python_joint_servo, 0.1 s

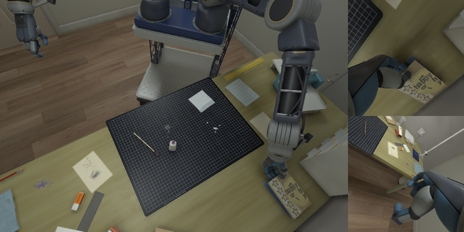R joints 86 47 63 105 -20 29 -44, 639 -400 213, 0 0 -100, 94 34 0, 30, tips 13 10 91, 13 68 91, 5 36 62, -8 34 55. L joints 39 68 21 67 -58 31 -120, 803 521 47, 59 68 -43, 30 31 90, 0, tips 16 -49 98, 18 -58 106, 4 -59 105, -10 -60 102. Torso joints 414. Camera 1008 152 666, -47 -9 -88, -26 97 5
right.servo_j([1.493, 0.828, 1.104, 1.833, -0.353, 0.499, -0.768])
right.gripper.move(0.030)
right.move_thumb(0.013, 0.010, 0.091)
right.move_index(0.013, 0.068, 0.091)
right.move_middle(0.005, 0.036, 0.062)
right.move_ring(-0.008, 0.034, 0.055)
left.servo_j([0.677, 1.191, 0.363, 1.169, -1.021, 0.539, -2.087])
left.gripper.move(0.000)
left.move_thumb(0.016, -0.049, 0.098)
left.move_index(0.018, -0.058, 0.106)
left.move_middle(0.004, -0.059, 0.105)
left.move_ring(-0.010, -0.060, 0.102)
torso.move(0.414)

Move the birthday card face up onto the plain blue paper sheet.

right.move_middle(0.005, 0.036, 0.063)
left.servo_j([0.702, 1.223, 0.423, 1.116, -0.973, 0.609, -2.177])
left.move_thumb(0.016, -0.052, 0.096)
left.move_index(0.018, -0.055, 0.106)
left.move_middle(0.003, -0.058, 0.105)
